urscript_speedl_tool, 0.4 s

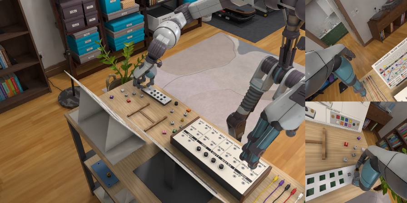R -52 913 1171, 19 98 3, -98 20 -6, 5, tips 24 39 133, 27 74 136, 9 55 79. L 263 452 370, 0 100 0, 86 0 51, 119, tips 22 14 152, 30 -130 154, 6 -130 154. Base. Camera 936, -1 66 75, 100 1 0

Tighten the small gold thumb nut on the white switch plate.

speedl(in_tool([0.002, 0.007, -0.001, 0.00, -0.30, -1.62]), a=5) # right
rq_move(242) # right
set_thumb([0.000, 0.005, 0.000]) # right
set_index([0.001, 0.004, -0.001]) # right
set_middle([0.000, 0.000, 0.000]) # right
speedl(in_tool([0.000, 0.000, 0.000, 0.00, 0.00, 0.00]), a=5) # left
rq_move(0) # left
set_thumb([0.000, 0.000, 0.000]) # left
set_index([0.000, 0.000, 0.000]) # left
set_middle([0.000, 0.000, 0.000]) # left
set_base([0.000, 0.000, 0.000])
